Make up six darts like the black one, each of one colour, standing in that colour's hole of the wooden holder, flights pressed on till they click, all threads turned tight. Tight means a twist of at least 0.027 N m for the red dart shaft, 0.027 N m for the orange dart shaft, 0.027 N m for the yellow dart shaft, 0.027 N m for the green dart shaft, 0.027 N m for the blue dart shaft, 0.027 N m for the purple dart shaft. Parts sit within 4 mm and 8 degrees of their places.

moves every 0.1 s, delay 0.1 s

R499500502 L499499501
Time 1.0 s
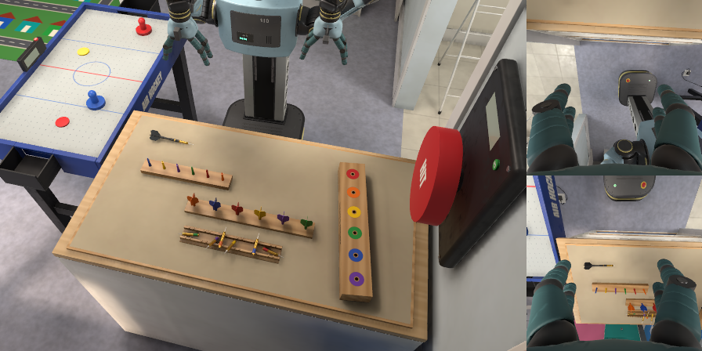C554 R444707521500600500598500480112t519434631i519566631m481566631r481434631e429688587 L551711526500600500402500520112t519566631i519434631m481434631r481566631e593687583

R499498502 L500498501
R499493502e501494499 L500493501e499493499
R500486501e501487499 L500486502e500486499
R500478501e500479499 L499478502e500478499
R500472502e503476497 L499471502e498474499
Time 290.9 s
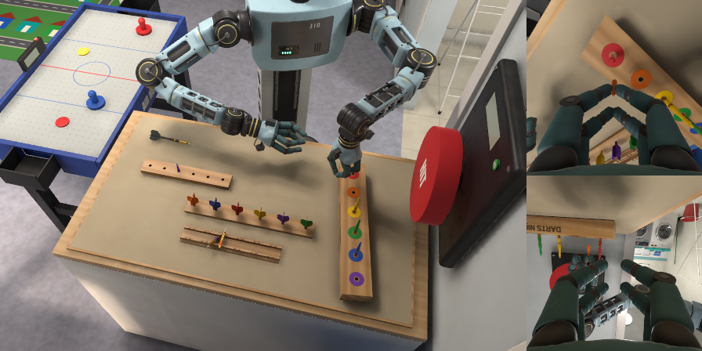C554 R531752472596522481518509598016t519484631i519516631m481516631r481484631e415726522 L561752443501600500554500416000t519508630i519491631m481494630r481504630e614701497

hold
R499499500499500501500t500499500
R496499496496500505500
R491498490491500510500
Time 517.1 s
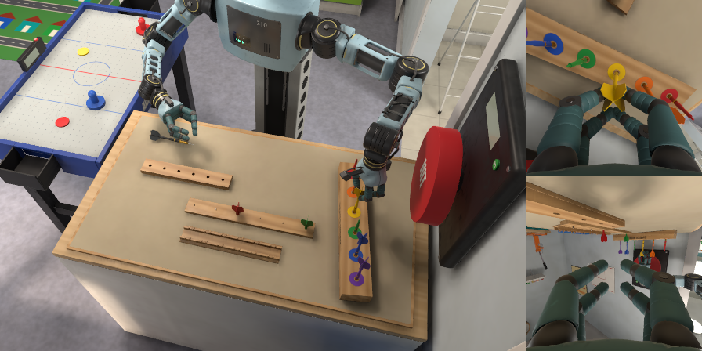C554 R443752482565519426575500566015t518484631i519516631m481516631r481484631e402748599 L574744417502600495480505598000t519508629i519493630m481494630r481503630e606700488

Re500501500 L498503490500571499500e494500493
L495503491500571499500e493500491
L493503492500571499500e492500491
L492503494500570500500e491502489
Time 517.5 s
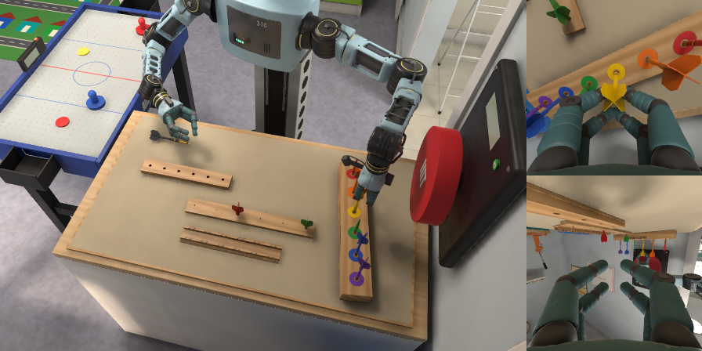C554 R443752482565519426575500566015t518484631i519516631m481516631r481484631e402749599 L573744414498600495559505580000t519508629i519493630m481494630r481503630e604700486

L490503495500571500500e491502489
L490503498500571500500e492501491
L489503500500571499500
L489503503500570499500
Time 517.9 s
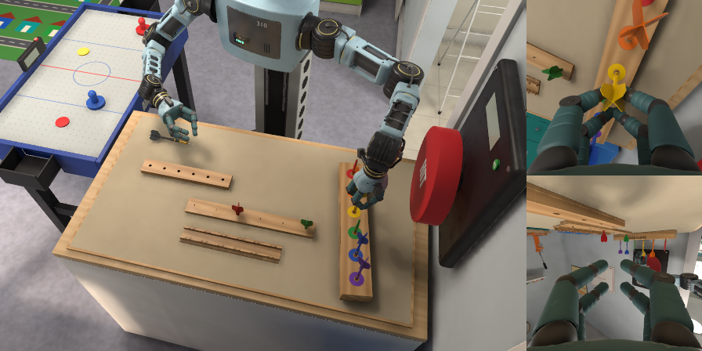C554 R443752482565519426575500566015t518484631i519516631m481516631r481484631e402749599 L570745412495600498599505511000t519508629i519493630m481494630r481503630e601701483

L490503505499570500500
L491503507500571500500
L493503509500571500500
L494503510500571500500
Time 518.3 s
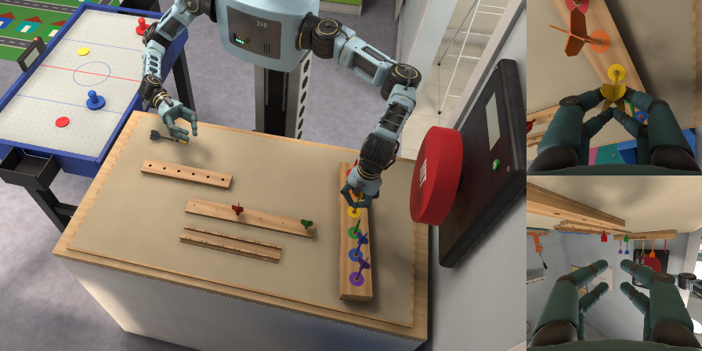C554 R443752482565519426575500566015t518484631i519516631m481516631r481484631e402748599 L566745413496600502575505434000t519508629i519493630m481494630r481503630e599701481

L496503511500571500500
L498503511500571500500
L500502511500567500500
L501497508501547501500
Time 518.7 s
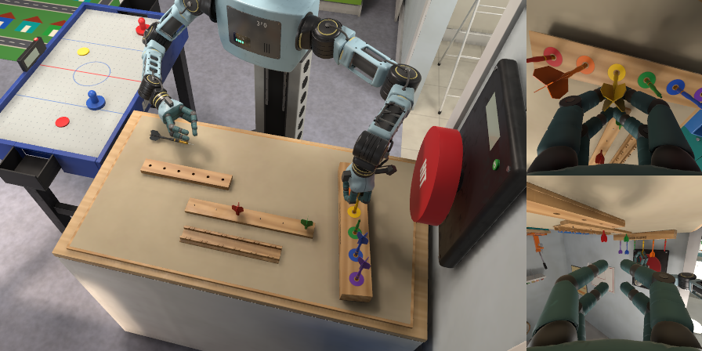C554 R443752482565519426575500566015t518484631i519516631m481516631r481484631e402748599 L565745417500600505492505400000t519508629i519493630m481494630r481503630e600702481

L501491505501525501500
L501484502500509501500
L500479502500501500500
L500483501500494500500
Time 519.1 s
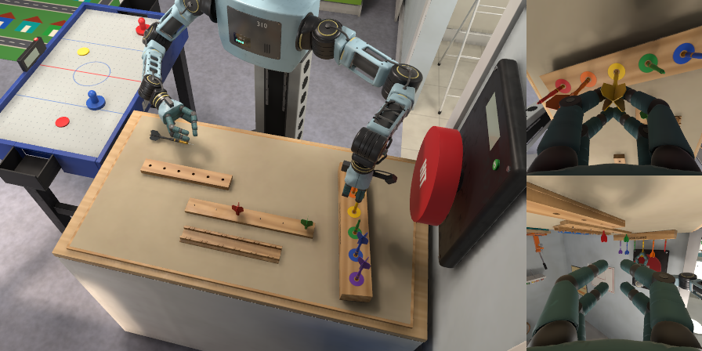C554 R443752482565519426575500566015t518484631i519516631m481516631r481484631e402748599 L565743418501600505461505408000t519508629i519493630m481494630r481503630e600701482

L499490499500484500500
L499497495500464500500e497497496
L499499492499446500500
L501499491499433500500
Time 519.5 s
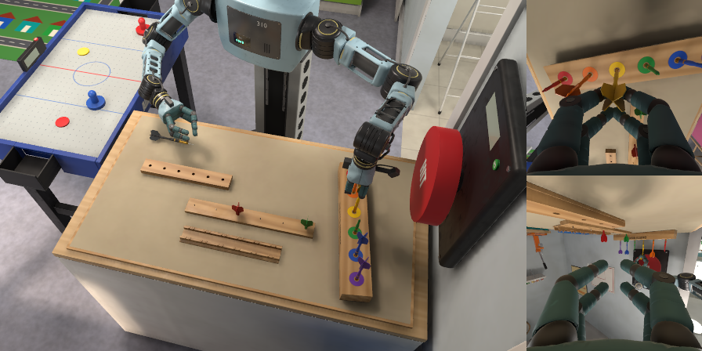C554 R443752482565519426575500566015t518484631i519516631m481516631r481484631e402748599 L565738417500600505478505403000t519508629i519493630m481494630r481503630e599701481

L503499491499428500500
L505499492500427500500
L507499493500427500500
L509499494500427500500
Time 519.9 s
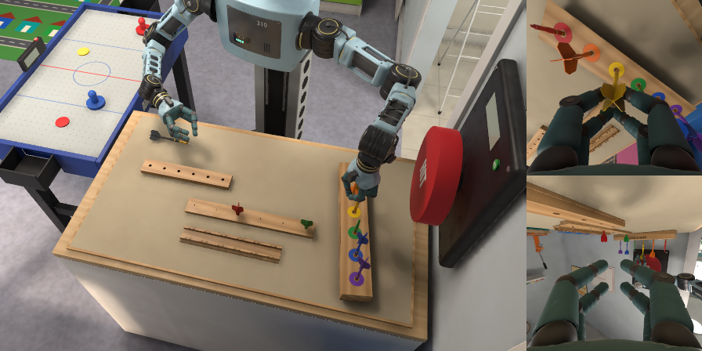C554 R443752482565519426575500566015t518484631i519516631m481516631r481484631e402748599 L566738414496600503556505417000t519508629i519493630m481494630r481503630e599700480

L511499496500426500500
L511499499499426500500
L511499502499426500500
L510499505500427500500
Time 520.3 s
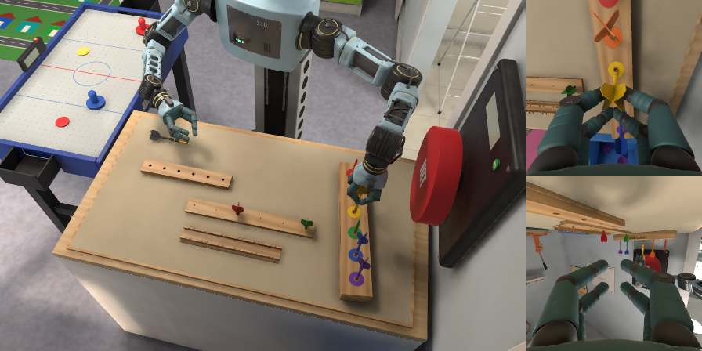C554 R443752482565519426575500566015t518484631i519516631m481516631r481484631e402748599 L569738411495600499599505489000t519508629i519493630m481494630r481503630e600700481

L510499506500427500500
L509499508500426500500
L507499510500426500500
L505499512500426500500
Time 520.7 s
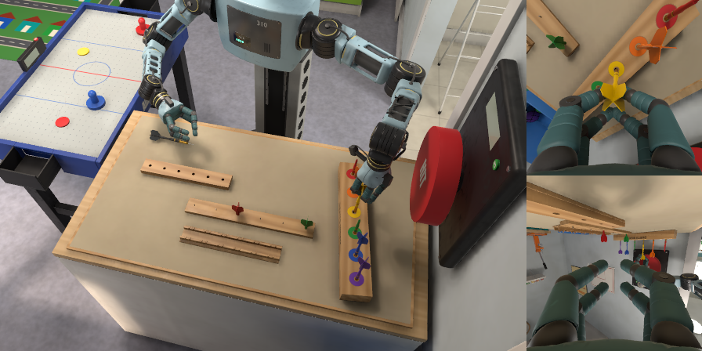C554 R443752482565519426575500566015t518484631i519516631m481516631r481484631e402748599 L573738413498600496573505569000t519508629i519493630m481494630r481503630e603700484

L503499513500426500500
L500499513499426500500
L498499513499426500500
L495499512499427500500
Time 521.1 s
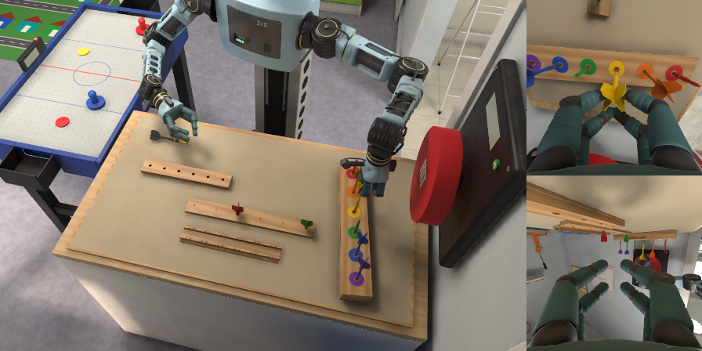C554 R443752482565519426575500566015t518484631i519516631m481516631r481484631e402748599 L574738416502600495494505600000t519508629i519493630m481494630r481503630e605699487

L493499511500427501500
L491499509500426501500
Re500501499 L489499507500426500500e495500494
L488499504500426500500e493500491
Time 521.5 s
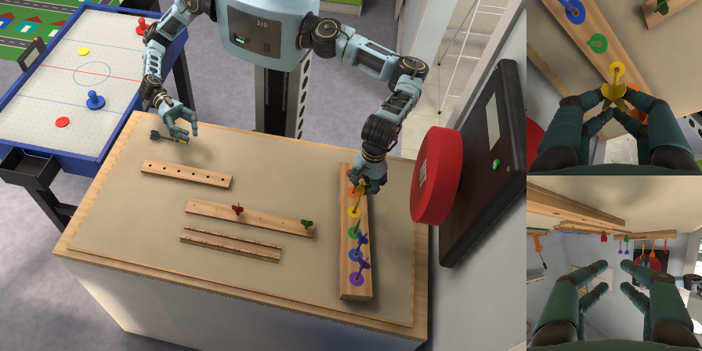C554 R443752482565519426575500566015t518484631i519516631m481516631r481484631e402748599 L572738420505600498420505560000t519508629i519493630m481494630r481503630e605700487

L488498502500426500500e492501490
L489499500500426500500e492502490
L489499498500430500500e492502490
L493499498500451499500e494501492
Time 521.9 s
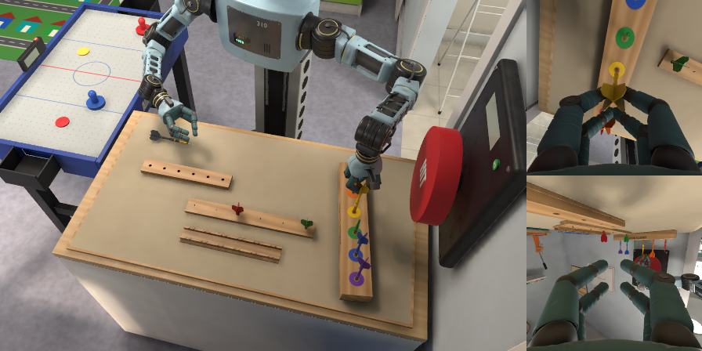C554 R443752482565519426575500566015t518484631i519516631m481516631r481484631e402748599 L568738421504600503403505477000t519508629i519493630m481494630r481503630e603700484

L496499499500474499500e496501496
Le499500498
L499499502499498500500
hold
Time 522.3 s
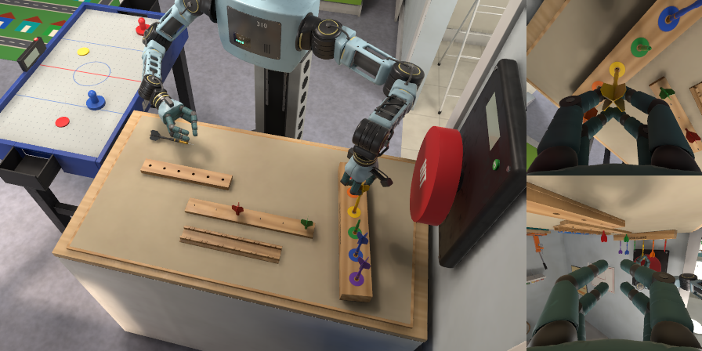C554 R443752482565519426575500566015t518484631i519516631m481516631r481484631e402749599 L567738420504600505422506438000t519508629i519493630m481494630r481503630e601700483

hold
L500499501
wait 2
L500499501
L500500501
L500502501500500499500
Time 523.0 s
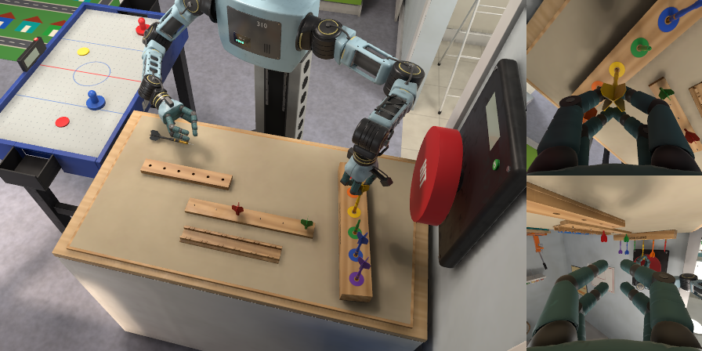C554 R443752482565519426575500566015t518484631i519516631m481516631r481484631e402749599 L567738420503600504422505438000t519508629i519493630m481494630r481503630e602700483

L500505501
L499510501
L499514501
L500515501
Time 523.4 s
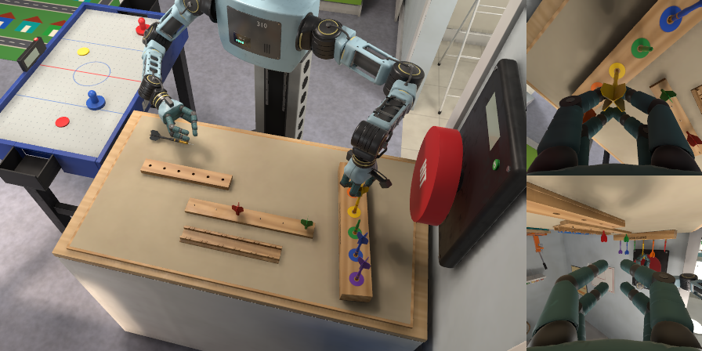C554 R443752482565519426575500566015t518484631i519516631m481516631r481484631e402749599 L567741420504600504422506438000t519508629i519493630m481494630r481503630e601700483

L501514501500503500500
L503509503500523500500
L506504505500545500500
L509503505500562500500
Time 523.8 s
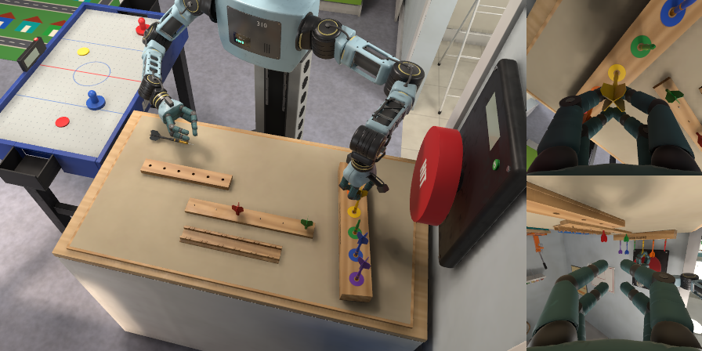C554 R443752482565519426575500566015t518484631i519516631m481516631r481484631e402749599 L567745420505600503414506449000t519508629i519493630m481494630r481503630e602701483

L511503503500568500500
L512503500501570500500
L512503498501571500500
L511503496501571500500
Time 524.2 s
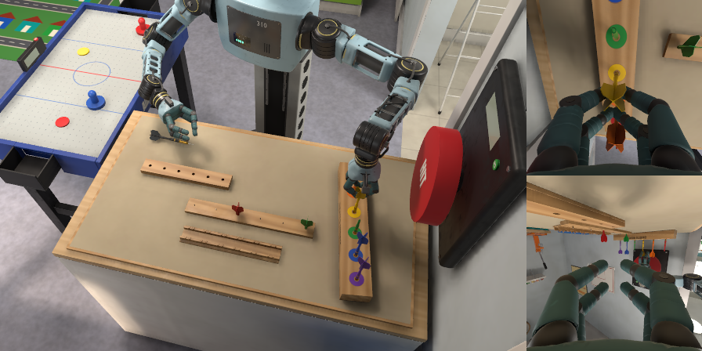C554 R443752482565519426575500566015t518484631i519516631m481516631r481484631e402749599 L571745421506600498403506524000t519508629i519493630m481494630r481503630e605700487

L510503494501571500500
L509503492501571500500
L507503491500571500500
L504503490500571499500
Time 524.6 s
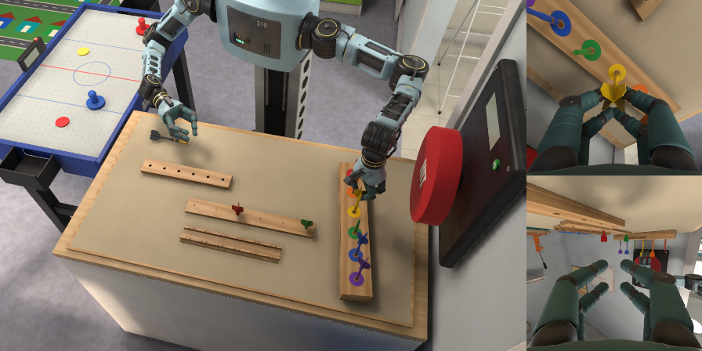C554 R443752482565519426575500566015t518484631i519516631m481516631r481484631e402749599 L574745418503600495453506588000t519508629i519493630m481494630r481503630e606700488

L502503490500571499500
L499503489500571499500
L497503489500571499500
Re500500499 L495503491500571499500e492500490
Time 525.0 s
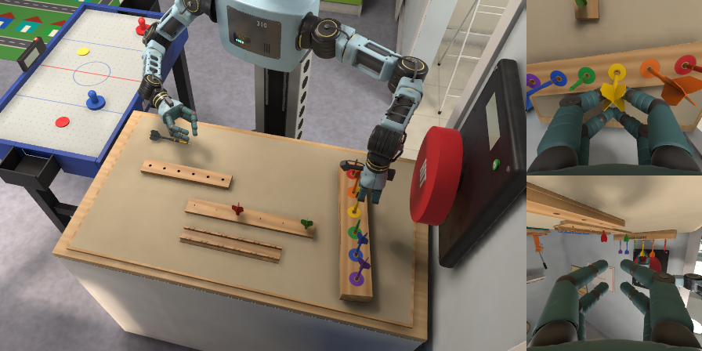C554 R443752482565519426575500566015t518484631i519516631m481516631r481484631e402749599 L574745414498600494533506594000t519508629i519493630m481494630r481503630e606700487

L493503492500571499500
L491503494500570499500
L490503495500570500500
L489503498500571500500
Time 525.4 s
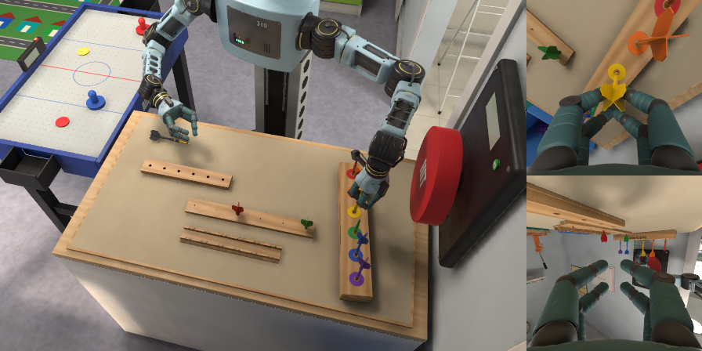C554 R443752482565519426575500566015t518484631i519516631m481516631r481484631e402749599 L571745412495600497592506539000t519508629i519493630m481494630r481503630e603701484

L489503500499571500500
L489503503499571500500
L489503505499571500500
L491503507500571500500
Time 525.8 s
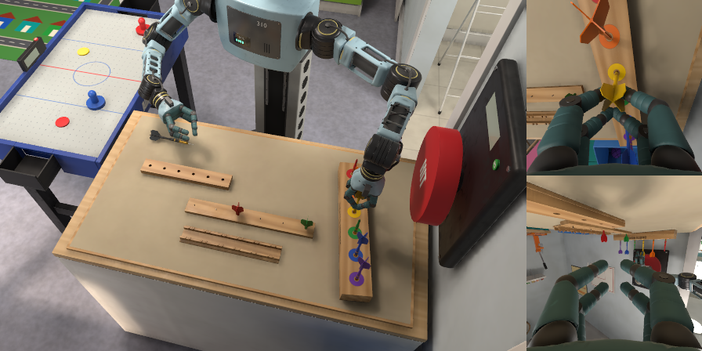C554 R443752482565519426575500566015t518484631i519516631m481516631r481484631e402749599 L568745412494600502591506459000t519508629i519493630m481494630r481503630e600701481

L492503508500571500500
L494503510500571500500
L496503511499571500500e503497501
L499503512500571500500
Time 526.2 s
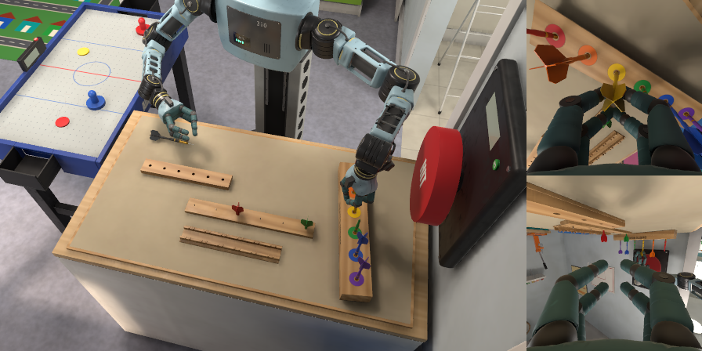C554 R443752482565519426575500566015t518484631i519516631m481516631r481484631e402749599 L565745415498600506531506405000t519508629i519493630m481494630r481503630e598702480

L501502512500567500500
L501497509500548500500
L501491505
L501484502
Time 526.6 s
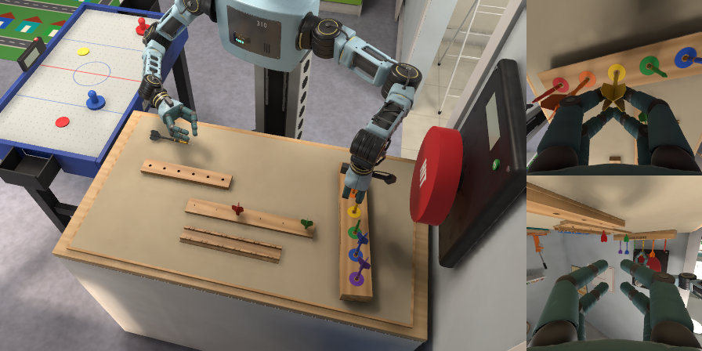C554 R443752482565519426575500566015t518484631i519516631m481516631r481484631e402748599 L565745418502600505463506407000t519508629i519493630m481494630r481503630e600701481

L500479501500501501500
L499483501500494500500
L498490499500484500500
L499496496500465500500
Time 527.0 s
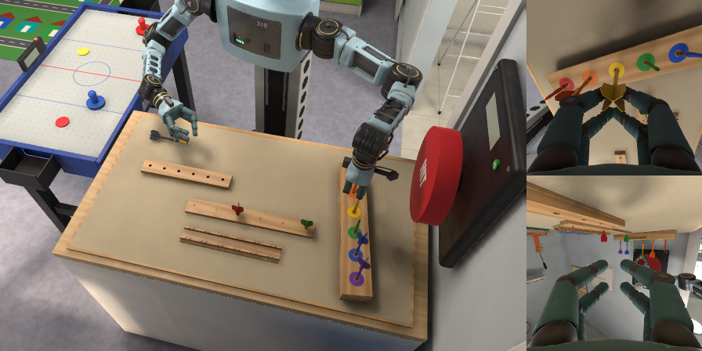C554 R443752482565519426575500566015t518484631i519516631m481516631r481484631e402748599 L565739418502600505463506407000t519508629i519493630m481494630r481503630e600700481

L499499492500447500500
L501499490500435500500
L502499490500431500500
L505499492500430500500
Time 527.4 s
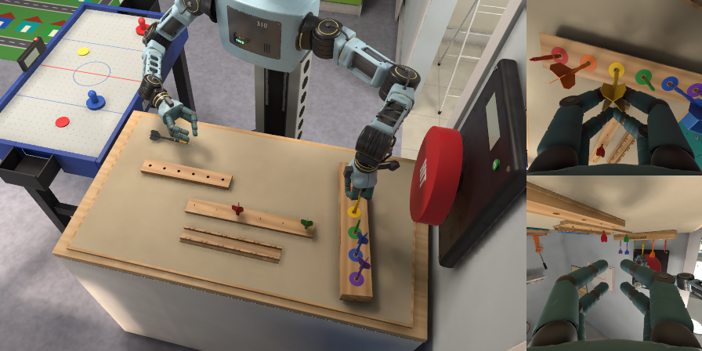C554 R443752482565519426575500566015t518484631i519516631m481516631r481484631e402748599 L565739415498600506523506403000t519508629i519493630m481494630r481503630e598701480

L507499493500429500500e502498501
L509499495500429500500e504498503
L510499496499429500500e505498504
L511499498500429500500e508499506
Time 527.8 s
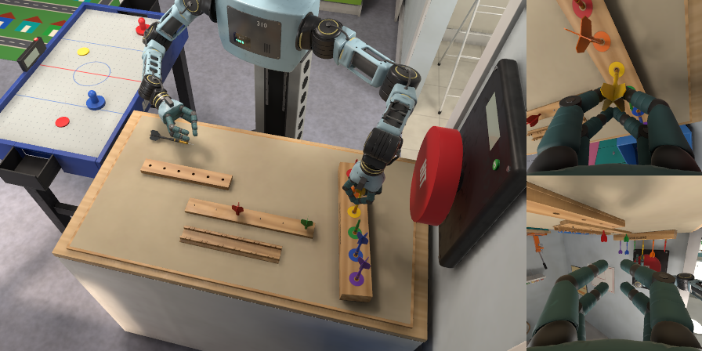C554 R443752482565519426575500566015t518484631i519516631m481516631r481484631e402748599 L567739412494600502587506452000t519508629i519493630m481494630r481503630e598700480

L511499500500429500500e507498507
L511499503500429500500
L510499506500429500500
L509499508500429500500
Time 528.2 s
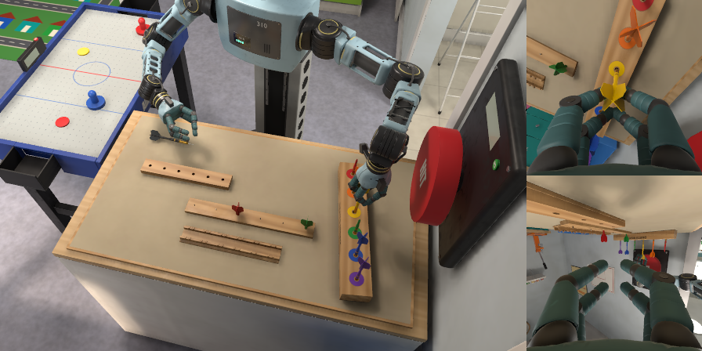C554 R443752482565519426575500566015t518484631i519516631m481516631r481484631e402749599 L571739411495600497594506533000t519508629i519493630m481494630r481503630e601700482

L508499510500429500500
L506499511500429500500
L503499512500428500500
L501499512500428500500
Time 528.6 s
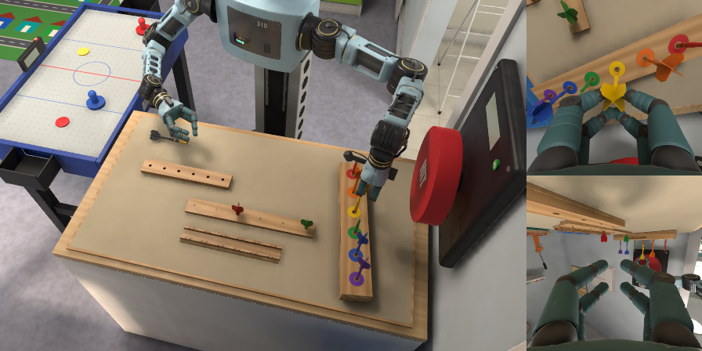C554 R443752482565519426575500566015t518484631i519516631m481516631r481484631e402749599 L574739414499600494538506592000t519508629i519493630m481494630r481503630e604699486

L499499513500429500500
L496499512500429500500
L495499512500429500500
L492499510500428500500
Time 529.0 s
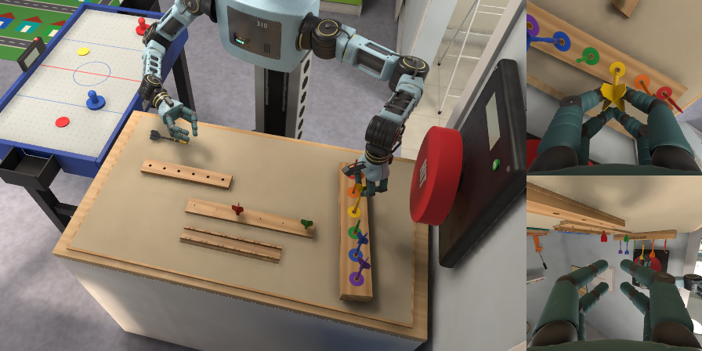C554 R443752482565519426575500566015t518484631i519516631m481516631r481484631e402749599 L574739418503600495457506590000t519508629i519493630m481494630r481503630e606699488

L491499508500428500500
L489499506500429500500
L489499504500429500500
Re500500498 L488499502500429500500e492499491
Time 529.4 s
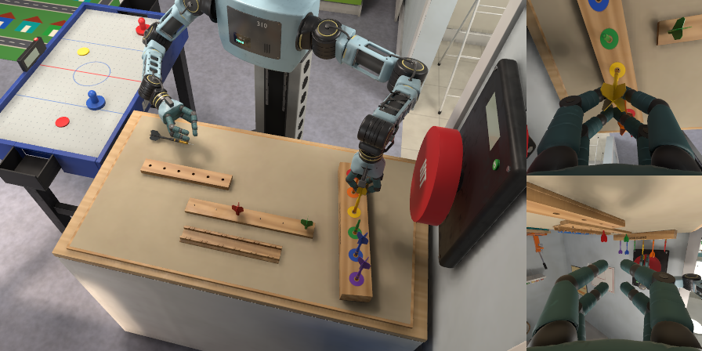C554 R443752482565519426575500566015t518484631i519516631m481516631r481484631e402749599 L571739420506600499404506527000t519508629i519493630m481494630r481503630e605700486

L489499500500432500500
L492499500500452499500
hold
L499499501499492500500
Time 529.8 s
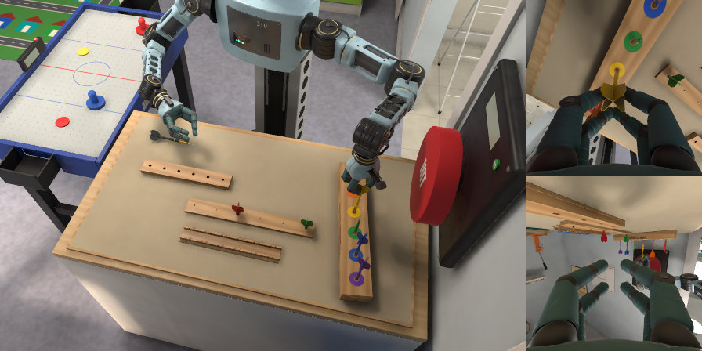C554 R443752482565519426575500566015t518484631i519516631m481516631r481484631e402749599 L568739420505600504409506458000t519508629i519493630m481494630r481503630e602700484

L500499501499498500500
hold
hold
hold
hold
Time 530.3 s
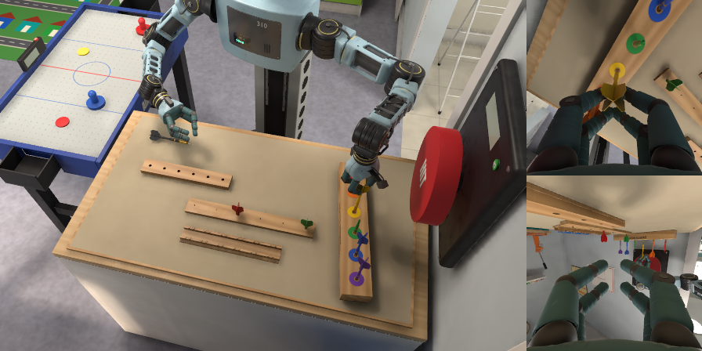C554 R443752482565519426575500566015t518484631i519516631m481516631r481484631e402749599 L567739420505600503411506455000t519508629i519493630m481494630r481503630e602700483

hold
L499498502
hold
hold
L499499501
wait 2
L500500501
L500501501
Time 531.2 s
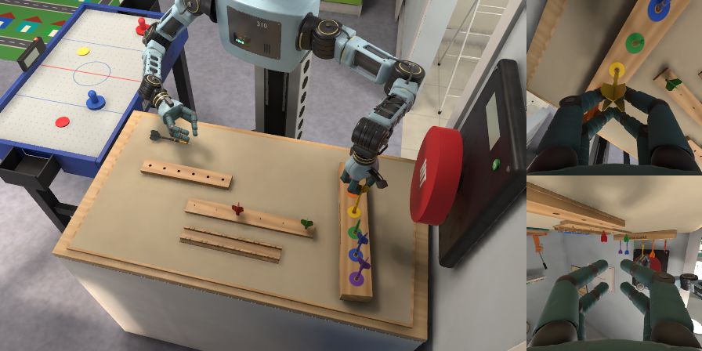C554 R443752482565519426575500566015t518484631i519516631m481516631r481484631e402749599 L567739420505600503411506455000t519508629i519493630m481494630r481503630e602700483

L500502501
L499504501
L499509502
L499514502
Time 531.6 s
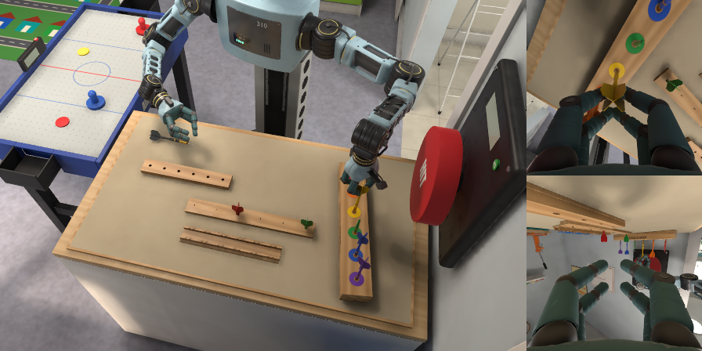C554 R443752482565519426575500566015t518484631i519516631m481516631r481484631e402749599 L567740420505600503411506455000t519508629i519493630m481494630r481503630e602700483

L500516502
L501514501500504500500
L504509502500524500500
L507504503500546500500
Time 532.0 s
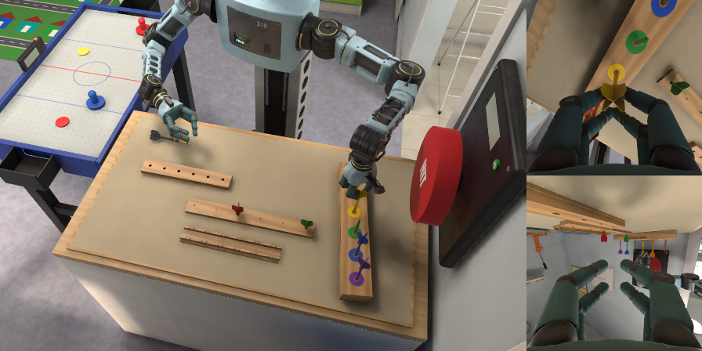C554 R443752482565519426575500566015t518484631i519516631m481516631r481484631e402749599 L567745420505600503410506458000t519508629i519493630m481494630r481503630e603701484

L510504503500564500500
L512504500500571500500
L512504498500573500500
L512503495501573500500
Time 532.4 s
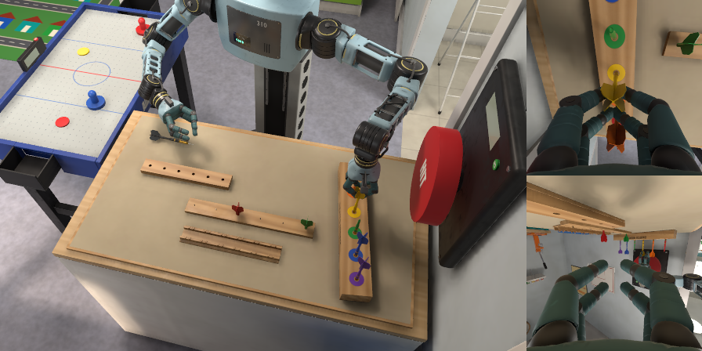C554 R443752482565518426575500566015t518484631i519516631m481516631r481484631e402749599 L570745421506600498404506527000t519508629i519493630m481494630r481503630e605700487

L510503493501574500500
L509503492501574500500
L506503490500574500500
L504503489500573499500
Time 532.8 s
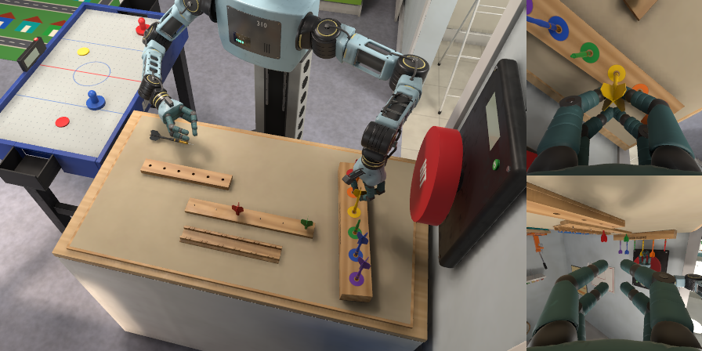C554 R443752482565519426575500566015t518484631i519516631m481516631r481484631e402749599 L573745418502600495458506591000t519508629i519493630m481494630r481503630e606700489

L501503489500573499500
L498503489500574499500
L496503490500574500500
L494503491500574500500e492501489
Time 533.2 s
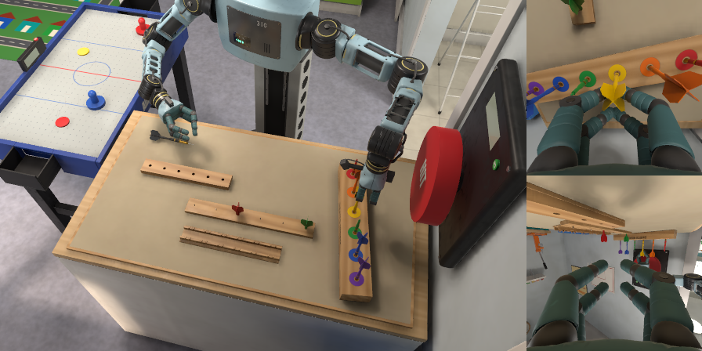C554 R443752482565519426575500566015t518484631i519516631m481516631r481484631e402749599 L573745414497600494542506591000t519508629i519493630m481494630r481503630e605700487

L492503493499573499500e491501489
L490503494499573499500e491501489
L489503497499573499500e490502489
L488503499500574500500e490502490
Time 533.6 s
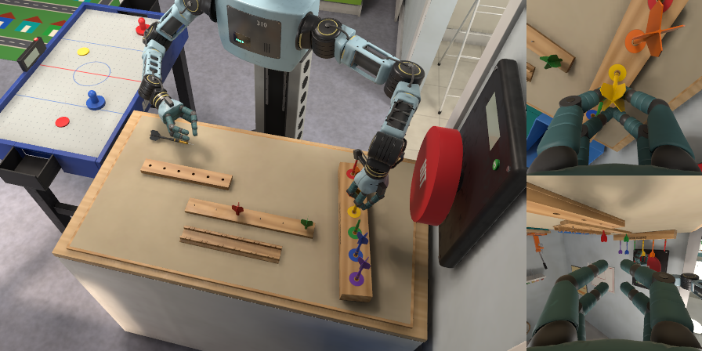C554 R443752482565519426575500566015t518484631i519516631m481516631r481484631e402748599 L570745412494600498596506528000t519508629i519493630m481494630r481503630e602701484

L489503501500574500500
L489503504499574500500
L491503506499573500500
L492503509499573500500
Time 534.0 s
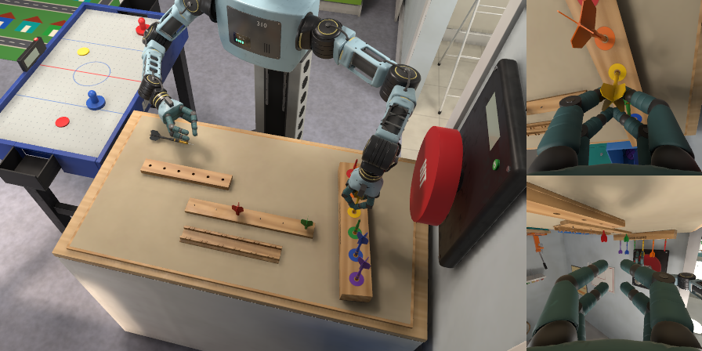C554 R443752482565519426575500566015t518484631i519516631m481516631r481484631e402749599 L566745412494600503583506445000t519508629i519493630m481494630r481503630e599701480

L494503510500573500500
L495503512500574500500
L498503512500574500500
L501502512500570500500
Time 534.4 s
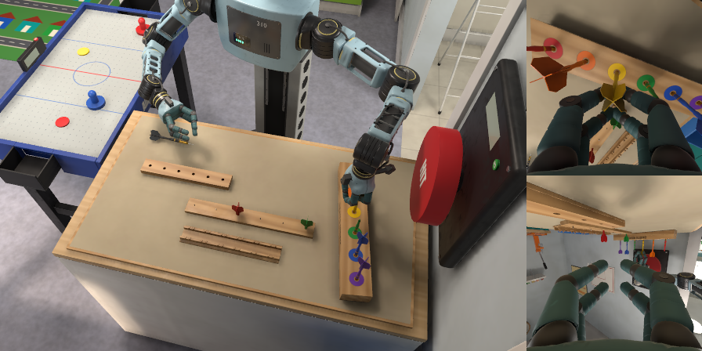C554 R443752482565519426575500566015t518484631i519516631m481516631r481484631e402749599 L564745415499600506513506401000t519508629i519493630m481494630r481503630e598702480

L502498509500550501500
L501492505
L500484502
L500478501500501500500
